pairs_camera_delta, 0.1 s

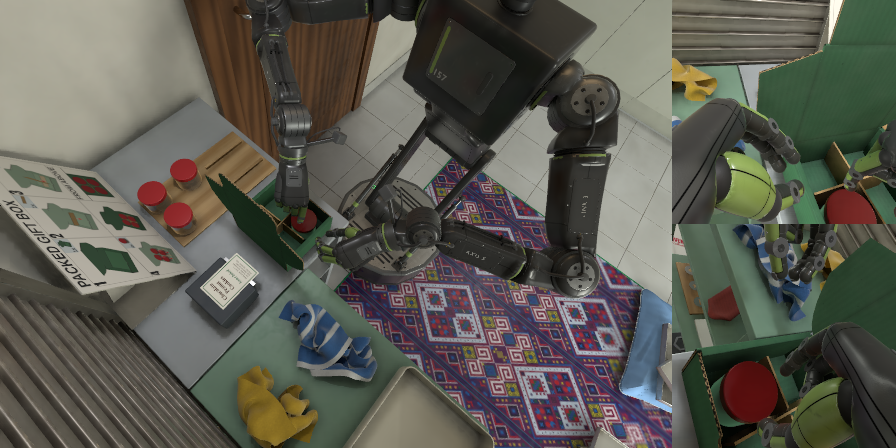R -92 -41 840, -11 40 91, 5 92 -40, 27, tips 16 19 124, 16 80 126, 6 43 70, -10 41 62, -21 40 56. L -22 33 763, -60 -16 78, 65 -67 36, 13, tips 15 -33 125, 24 -61 126, 6 -61 126, -10 -41 66, -22 -39 60. Base. Camera 872, 10 -39 -91

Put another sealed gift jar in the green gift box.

R: position x=-37 y=-22 z=+4 rotation rx=+0.2 ry=+1.2 rz=+2.3 grip=+17 thumb thumb_x=-1 thumb_y=-13 thumb_z=+0 index index_x=-1 index_y=+8 index_z=-1 middle middle_x=+0 middle_y=+0 middle_z=+5 ring ring_x=+0 ring_y=+0 ring_z=+3 little little_x=+0 little_y=+0 little_z=+3 | L: position x=+0 y=+0 z=+0 grip=+1 index index_x=+0 index_y=+0 index_z=+0 middle middle_x=+0 middle_y=-1 middle_z=+0 ring ring_x=+0 ring_y=+0 ring_z=-1 little little_x=+0 little_y=+0 little_z=+0
